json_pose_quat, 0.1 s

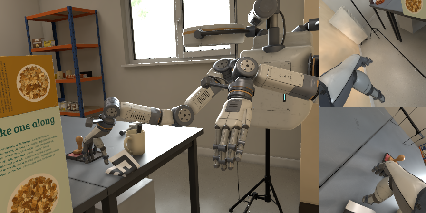R 464 -548 772, -3 7 -100, 6 -100 -7, 78, tips 15 0 125, 21 94 126, 4 94 126, -13 94 122, -28 94 107. L 531 -16 890, 0 0 -100, -100 0 0, 96, tips 15 12 123, 21 -106 124, 4 -106 125, -13 -107 122, -28 -104 102. Camera 1153 202 1136, -82 -54 -17, -54 84 -7
{"right": {"position": [0.464, -0.548, 0.772], "rotation": [0.037, -0.999, -0.029, 0.013], "gripper": 0.078, "thumb": [0.015, 0.000, 0.125], "index": [0.021, 0.094, 0.126], "middle": [0.004, 0.094, 0.126], "ring": [-0.013, 0.094, 0.122], "little": [-0.028, 0.094, 0.107]}, "left": {"position": [0.531, -0.016, 0.890], "rotation": [0.000, 0.707, -0.707, 0.000], "gripper": 0.096, "thumb": [0.015, 0.012, 0.123], "index": [0.021, -0.106, 0.124], "middle": [0.004, -0.106, 0.125], "ring": [-0.013, -0.107, 0.122], "little": [-0.028, -0.104, 0.102]}}

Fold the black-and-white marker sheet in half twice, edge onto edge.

{"right": {"position": [0.464, -0.547, 0.771], "gripper": 0.086, "thumb": [0.015, -0.004, 0.125], "index": [0.021, 0.098, 0.126], "middle": [0.004, 0.098, 0.126], "ring": [-0.013, 0.098, 0.122], "little": [-0.028, 0.097, 0.106]}}
